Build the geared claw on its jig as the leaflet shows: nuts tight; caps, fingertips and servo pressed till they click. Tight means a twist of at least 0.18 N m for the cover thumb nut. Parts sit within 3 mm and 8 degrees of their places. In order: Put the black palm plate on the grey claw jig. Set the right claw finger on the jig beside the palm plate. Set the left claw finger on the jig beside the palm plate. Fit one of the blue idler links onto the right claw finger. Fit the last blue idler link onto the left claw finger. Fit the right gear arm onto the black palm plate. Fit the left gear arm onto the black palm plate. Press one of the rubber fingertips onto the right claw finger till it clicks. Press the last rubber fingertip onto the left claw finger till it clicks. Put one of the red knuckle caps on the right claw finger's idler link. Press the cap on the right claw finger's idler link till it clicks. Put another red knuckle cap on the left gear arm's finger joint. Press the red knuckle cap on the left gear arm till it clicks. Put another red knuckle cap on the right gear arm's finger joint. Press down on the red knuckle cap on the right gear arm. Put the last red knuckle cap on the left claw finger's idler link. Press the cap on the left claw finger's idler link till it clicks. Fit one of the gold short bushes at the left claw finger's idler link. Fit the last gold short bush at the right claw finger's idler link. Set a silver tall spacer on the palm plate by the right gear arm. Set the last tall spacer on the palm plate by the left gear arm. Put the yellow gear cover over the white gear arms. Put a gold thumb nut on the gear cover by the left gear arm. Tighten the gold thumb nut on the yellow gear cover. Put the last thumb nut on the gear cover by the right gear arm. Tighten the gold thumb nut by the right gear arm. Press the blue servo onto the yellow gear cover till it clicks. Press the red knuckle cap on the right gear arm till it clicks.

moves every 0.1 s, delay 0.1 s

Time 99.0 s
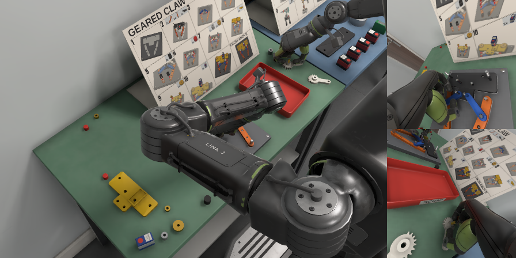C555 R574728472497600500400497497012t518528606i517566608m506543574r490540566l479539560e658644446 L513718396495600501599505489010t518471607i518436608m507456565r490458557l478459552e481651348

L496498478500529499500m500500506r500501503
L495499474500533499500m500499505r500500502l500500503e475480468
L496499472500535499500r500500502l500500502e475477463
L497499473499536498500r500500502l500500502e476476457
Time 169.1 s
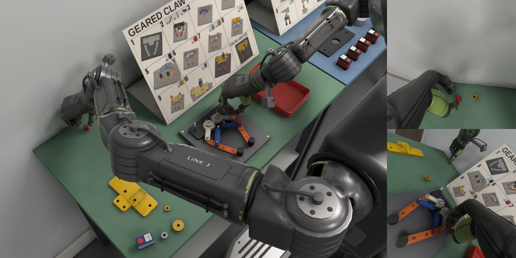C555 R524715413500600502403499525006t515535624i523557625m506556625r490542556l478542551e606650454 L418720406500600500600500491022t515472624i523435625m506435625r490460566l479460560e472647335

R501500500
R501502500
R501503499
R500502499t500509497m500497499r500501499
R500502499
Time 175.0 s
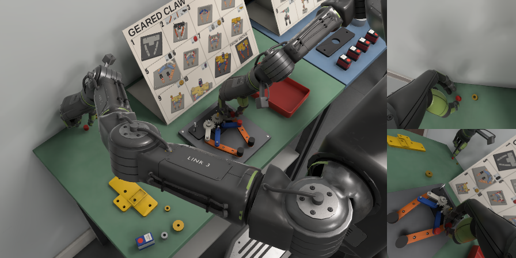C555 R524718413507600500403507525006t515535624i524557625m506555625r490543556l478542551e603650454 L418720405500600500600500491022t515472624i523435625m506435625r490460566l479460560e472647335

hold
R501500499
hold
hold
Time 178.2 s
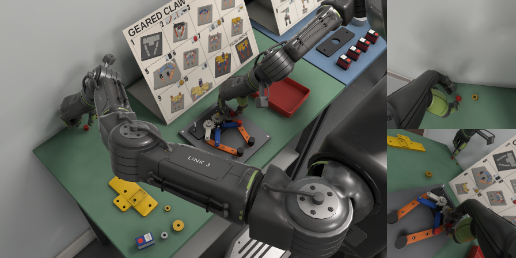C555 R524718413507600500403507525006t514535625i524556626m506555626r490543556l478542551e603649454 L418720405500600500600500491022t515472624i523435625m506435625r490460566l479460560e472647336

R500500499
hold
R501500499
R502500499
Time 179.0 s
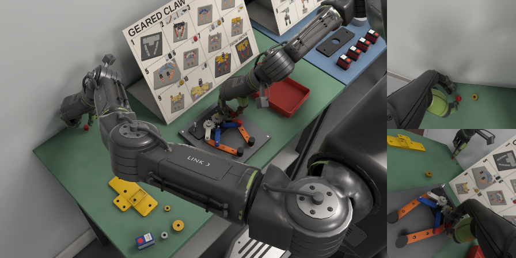C555 R524718413507600500403507525006t514535625i524556626m506555626r490543556l478542551e603650454 L418720405500600500600500491022t515472624i523435625m506435625r490460566l479460560e472647335

hold
hold
R500500500
hold
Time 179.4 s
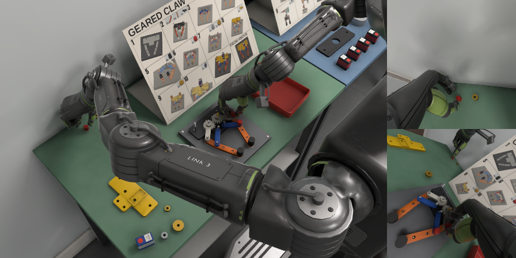C555 R524718413507600500403507525006t514535625i524556626m506555625r490543556l478542551e603650454 L418720405500600500600500491022t515472624i523435625m506435625r490460566l479460560e472647336

R500501500
R500502500
R500503500t502510497m500499499
hold
R501503500
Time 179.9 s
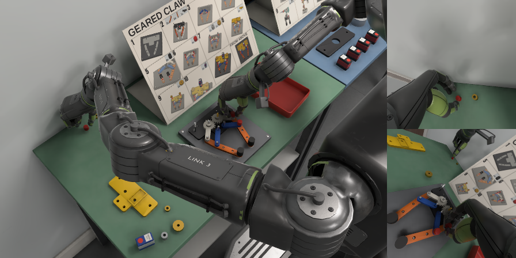C555 R524718413507600500403507525006t514534625i524556625m506555625r490543556l478542551e603650454 L418720405500600500600500491022t515472624i523435625m506435625r490460566l479460560e472647336

hold
hold
R501499500
R501496500
hold
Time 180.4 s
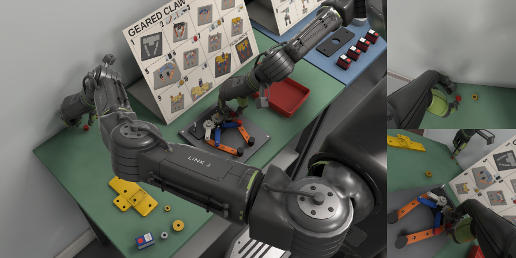C555 R524718413507600500403507525006t515535625i524556626m506555625r490543556l478542551e603650454 L418720406500600500600500491022t515472624i523435625m506435625r490460566l479460560e472647336

hold
hold
hold
R501499500
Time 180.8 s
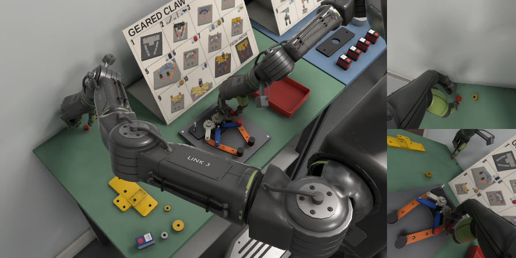C555 R524717413507600500403507525006t515535624i524557626m506555625r490543556l478542551e603649454 L418720405500600500600500491022t515472624i523435625m506435625r490460566l479460560e472647335

hold
hold
R501500500
R501501500
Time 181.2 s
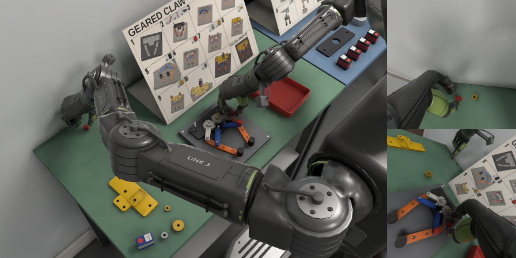C555 R524717413507600500403507525006t515535624i524557626m506555625r490543556l478542551e603649454 L418720405500600500600500491022t515472624i523435625m506435625r490460566l479460560e472647335

R501502500
hold
R500501500
R499501500
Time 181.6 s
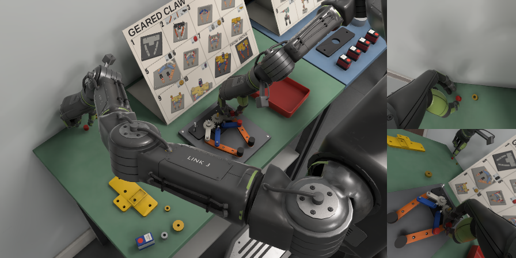C555 R524718414507600500403507525006t515535624i524557626m506556625r490543556l478542551e603650454 L418720405500600500600500491022t515472624i523435625m506435625r490460566l479460560e472647336

R500501499
R501501498
R502500498
R502500499
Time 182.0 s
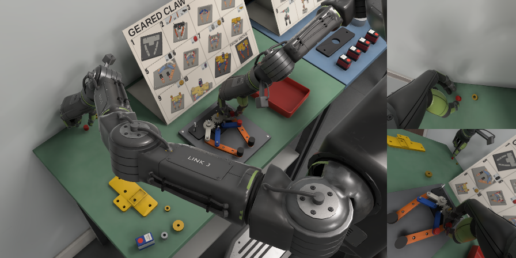C555 R524718413507600500403507525006t515535624i524557626m506556625r490543556l478542551e603650454 L418720406500600500600500491022t515472624i523435625m506435625r490460566l479460560e472647336

R502500500
R502500501
R502500502
R501500502
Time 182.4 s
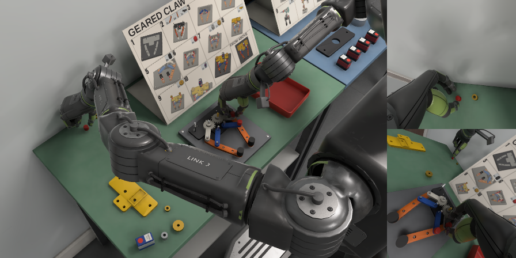C555 R524718413507600500403507525006t515536624i524557626m506556625r490543556l478542551e604650454 L418720405500600500600500491022t515472624i523435625m506435625r490460566l479460560e472647335

R499500502
R499500501
R500500500
R500501500
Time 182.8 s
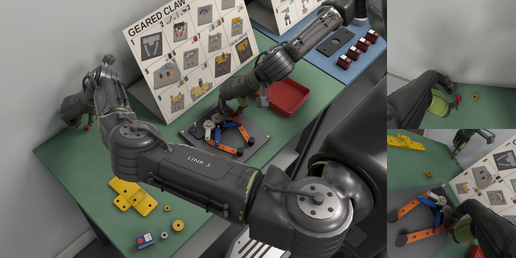C555 R524718413507600500403507525006t516535624i524557626m506555625r490543556l478542551e604650454 L418720405500600500600500491022t515472624i523435625m506435625r490460566l479460560e472647336

R500502500
R500503500
R501504500
hold
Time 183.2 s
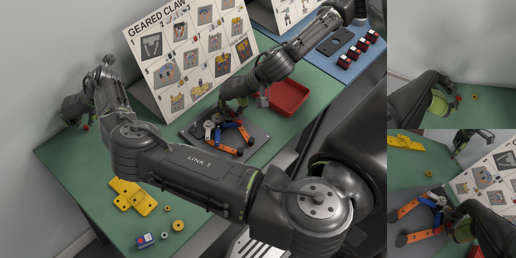C555 R524718413507600500403507525006t515535624i524556626m506555625r490543556l478542551e604650454 L418720405500600500600500491022t515472624i523435625m506435625r490460566l479460560e472647336

Rt500510497i499495498
hold
hold
hold
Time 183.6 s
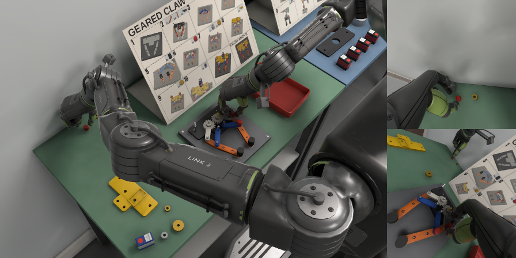C555 R524718413507600500403506525006t515534624i524556625m506555625r490543556l478542551e604650454 L418720405500600500600500491022t515472624i523435625m506435625r490460566l479460560e472647336

hold
hold
hold
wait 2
R501490501
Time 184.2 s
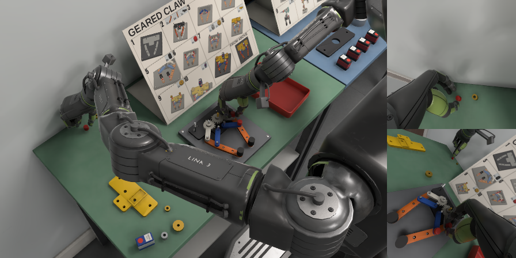C555 R524718413507600500403506525005t514534624i524555625m506555625r490543556l478542551e604650454 L418720405500600500600500491022t515472624i523435625m506435625r490460566l479460560e472647336

R502477504500501500500
R505467512500505500500e509479505
R511467521500510499500e514477505
R515486530500514499500e521489504
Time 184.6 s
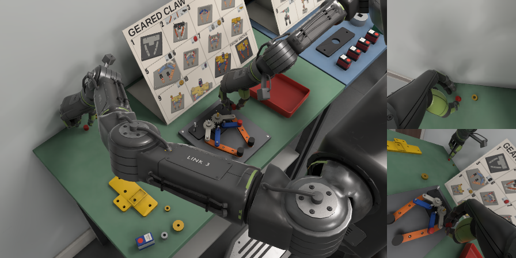C555 R526708418507600500405507531005t514535624i524556625m506556625r490543556l478542551e608643456 L418720406500600500600500491022t515472624i523435625m506435625r490460566l479460560e472647335

R516510534500516500500e521504501
R512529527501517500500e511515499
R507539514501515499500
R503536505500509499500
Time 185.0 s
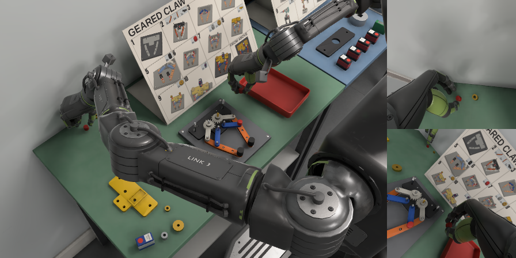C555 R531715430508600498415507552005t514536624i524556625m506556625r490543556l478542551e613648455 L418720406500600499600500491022t515472624i523435625m506435625r490460566l479460560e472647336

R502526501
R501513499
hold
hold
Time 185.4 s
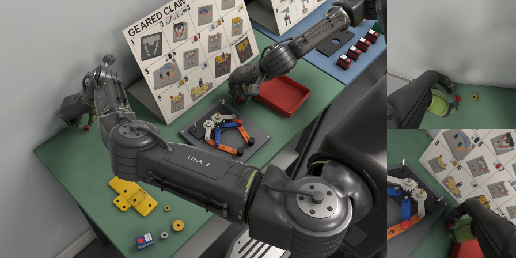C555 R532724431508600497418508557005t514536624i524556625m506556625r490543556l478542551e613652454 L418720406500600500600500491022t515472624i523435625m506435625r490460566l479460560e472647335

hold
R500503499501500501500
R500506498
R501506498501500501500
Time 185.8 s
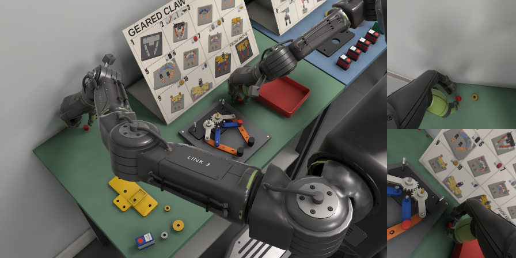C555 R531725431507600498418507557005t514535624i524556625m506556625r490543556l478542551e613653454 L418720406500600500600500491022t515472624i523435625m506435625r490460566l479460560e472647335

R502506498t503509497
R502506498500500500500
hold
hold
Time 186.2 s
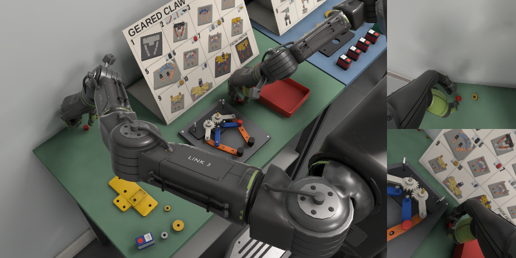C555 R531726431505600500418505557005t514534624i523555624m506555625r490543556l478542551e613654454 L418720406500600500600500491022t515472624i523435625m506435625r490460566l479460560e472647336

Rt502508498i499498500m500499500 L500503499501500500500
Rt501503499i500499500m500499500 L500506499
Rt500499500i500501500m500501500 L500509499
R503504498t500497500i500504500m500504500 L501509500
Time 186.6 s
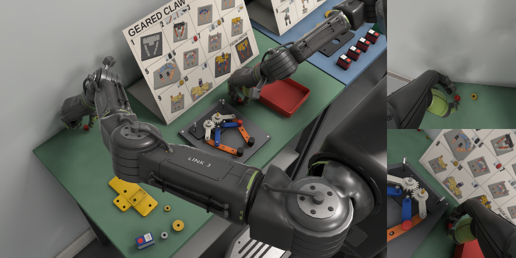C555 R531726431505600500418505557007t514533624i523554625m506555625r490543556l478542551e613654454 L418722405500600500600500491022t515472624i523435625m506435625r490460566l479460560e472648336

R503495498t500496500i500506500m500506500 L501508500
R505485500t501494500i501511501m500511501r500498504l500498504e503489503 L501505499
R512475507500498501500t501497500m500508500r500499503l500499503e516482504 L501502499
R521472514500497502500i500505501m500504500r500498507l501498506e533480504 Lt501500500
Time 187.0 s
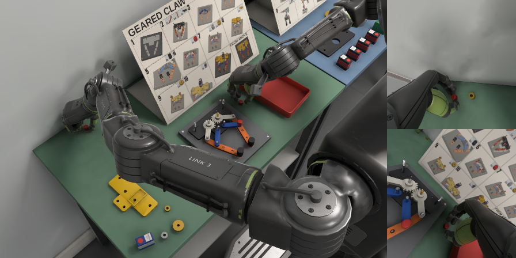C555 R534720432506600499417505556022t514527624i524564625m506565625r490541558l478540553e616650455 L418725406500600500600500491023t514472624i523435625m506435625r490460566l479460560e473650337

R529477521500497502500t501501500r500499504l500500503e544482501
R533484524500497502500l500500503e549484497
R533488524500497503500r500500502l500500502
R530489523501497503500 Lt501500500
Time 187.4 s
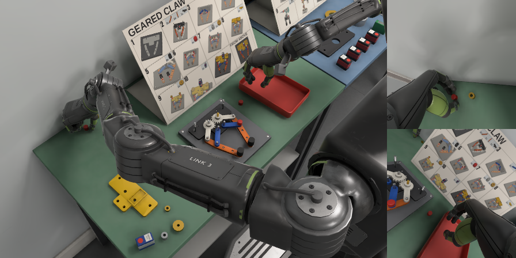C555 R545713441502600500415502552022t515528624i523566626m506565625r490540562l478540557e632644455 L418725406500600500600500491022t515472624i523435625m506435625r490460566l479460560e473650337

R525491518501497502500r500500502
R518493512500498501500r500500502l500500501
R509496506
hold
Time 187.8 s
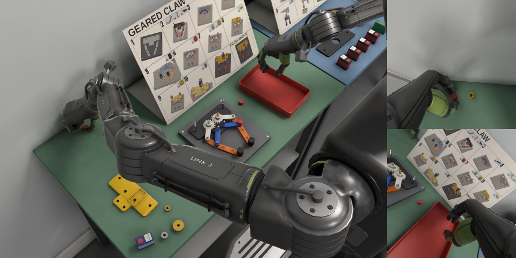C555 R555710448500600500413500549022t515528624i523566626m506565625r490540565l478540559e648640451 L418725406500600500600500491022t515471624i523435625m506435625r490460566l479460560e473650337

Rl501499501
hold
Lm501500500
hold
Lt500496500i500504500m500505500
hold
Li500505500m499505500
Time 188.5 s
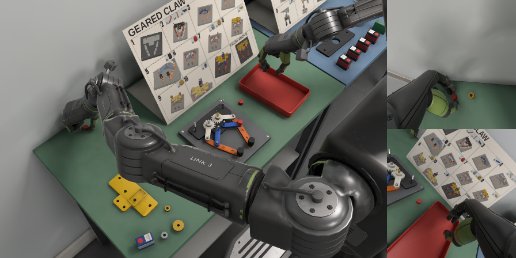C555 R555710449500600500413500549022t515528624i523566626m506565625r490540566l479539560e649640451 L418725406500600500600500491021t515471624i523435625m507436625r490460566l479460560e473650337

Lt501495500i500505500m500505500
Lt501495500i500505500m500505500
Lt501494500i500505500m500505500
Lt501493500i500505500m500506500
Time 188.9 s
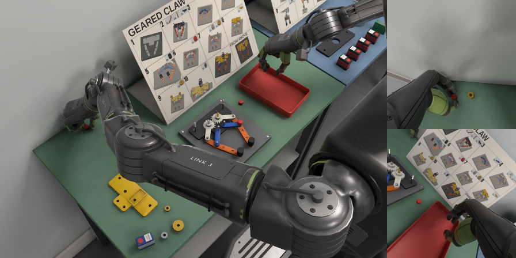C555 R555710449500600500413500549022t515528624i523566626m506565625r490540566l479539560e649640451 L418725406500600500600500491011t514468625i523442625m506443626r490460566l479460560e473650337

Lt501498499i500505500m500500499
Lt501494498i500501499m500502498
R500499499 Lt501489497i499502499m500503498r500500498l500500499
Lt502486496i499503498m500505498r500500497l500500497
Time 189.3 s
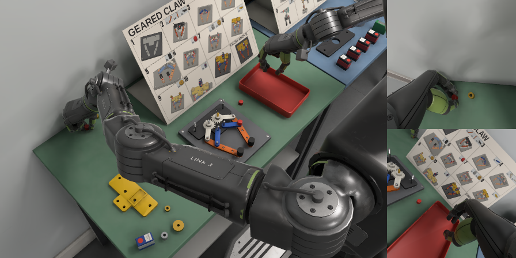C555 R555710449500600500413500549022t515528624i523566626m506565625r490540566l479539560e649640451 L418725406500600500600500491008t514468625i524445626m506444625r490460566l479460560e473650337

Lt502488497l501500497
Li499505498r500500497
Lt501490497r500500497l501499498
Ll500500498
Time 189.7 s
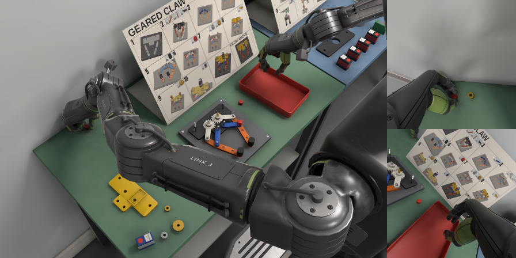C555 R555710449500600500413500549022t515528624i523566626m506565625r490540566l479539560e649640451 L418725406500600500600500491006t515466625i524444625m507444625r490460562l479460556e473650337

Lm499505498r500500497l500500498
Ll500500498
L500493498r500499497l500499498
L500480498
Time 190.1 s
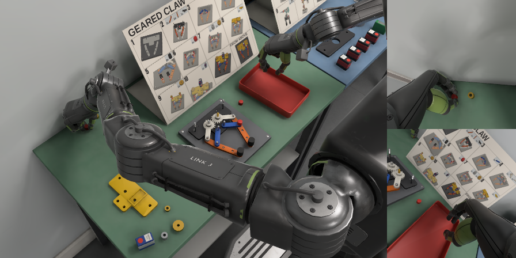C555 R555710449500600500413500549022t515528624i523566626m506565625r490540566l479539560e649640451 L418724406500600500600500491006t515466625i524445625m506445625r490460559l479460553e473650336

L505466497l500499498
L514458494500499500500r500499499e488471484
L527464490
L541481487
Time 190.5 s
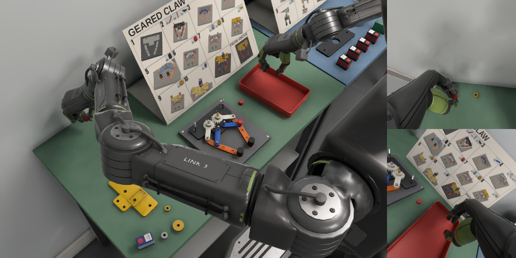C555 R555710449500600500413500549022t515528624i523566626m506565625r490540566l479539560e649640450 L425709404500600501600501492006t515466625i524445625m506445625r490459557l478459552e468639329

L549494487r499499499
L551498489e496492491
Re498498501 L553499491
L554500492
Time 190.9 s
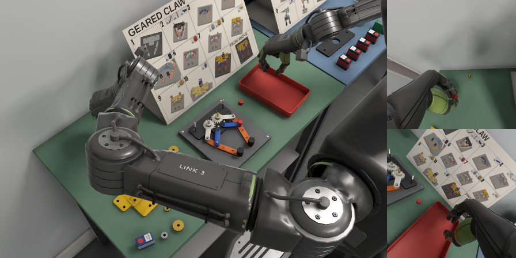C555 R555710449500600500413500550022t515528624i523566626m506565625r490540566l479539560e649640451 L447708399499600501600501491006t515466625i524445625m506445625r490458556l478459551e466635324

L553499494500502499500
L554501494499505499500
L553499494499508499500
L553499493499510499500
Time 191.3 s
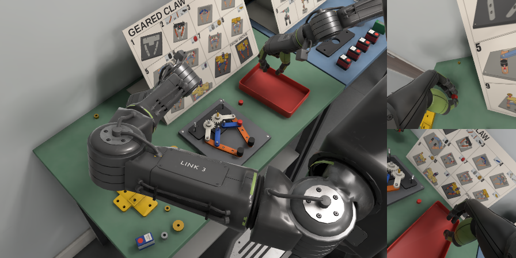C555 R555710449500600500413500549022t515528624i523566626m506565625r490540566l479539560e649640451 L470707398500600500599501484006t515466625i524444625m506445625r490458556l478459551e466635326

L552500493498511499500
L552500493498511499500e507500517
L552501494499511499500e509500520
L551503494499512500500e511505522
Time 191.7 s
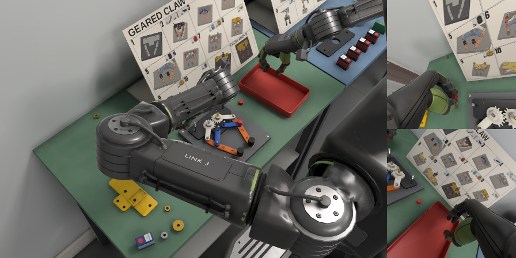C555 R555710449500600500413500549022t515528624i523566626m506565625r490540566l479539560e649640451 L493708395500600499595500468006t515466625i524444625m506445625r490458556l478459551e469636333

L541509494499510500500e510508519
L525515496499506499500
L512515497499503499500
L504507498
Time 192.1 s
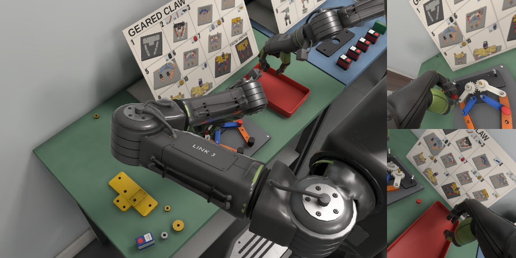C555 R555710449500600500413500549022t515528624i523566626m506565625r490540566l479539560e649639451 L506713394500600497591499459006t515466625i524444625m506445625r490458556l478459551e472639339

hold
hold
hold
L499501499
L499503498
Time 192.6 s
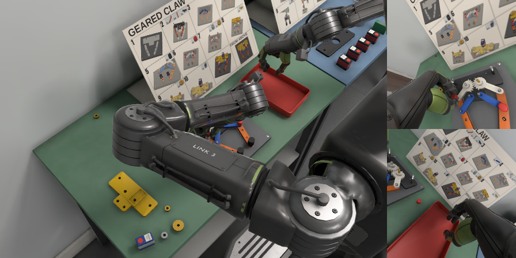C555 R555710449500600500413500549022t515528624i523566626m506565625r490540566l479539560e649639451 L506714394500600497591499458006t515466625i524444625m506445625r490458556l478459551e473640339

L499503498
L499502498
L500502499
L500502499t500491497r500499499
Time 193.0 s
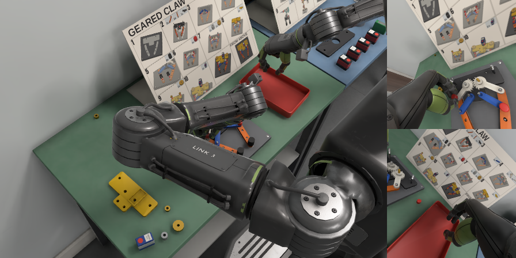C555 R555710449500600500413500549022t515528624i523566626m506565625r490540566l479539560e649639451 L506716394500600497591499458006t515466625i524444625m506445625r490458556l478459551e473641339

L500502499
L500502499
L500502499
L500501498
